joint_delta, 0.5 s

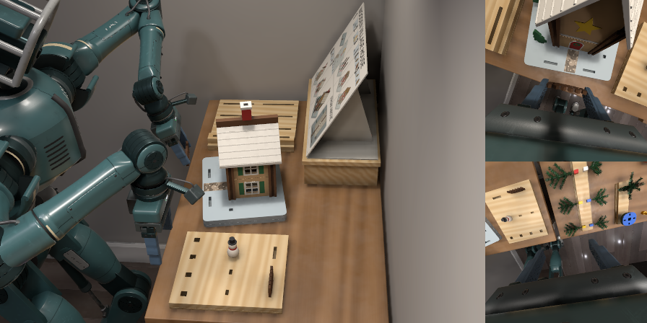R joints 117 62 -93 101 -73 108 -139, 423 -322 328, 0 0 -100, 0 -100 0, 84. L joints 113 59 -123 143 -115 74 -83, 347 213 140, 34 4 -94, 15 -99 1, 67. Torso joints 392. Base. Camera 738 -1220 1202, -13 79 -60, 99 12 -6

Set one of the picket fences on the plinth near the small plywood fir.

R497502498504497495501500 L364578503404387438395490 T504 B500500500
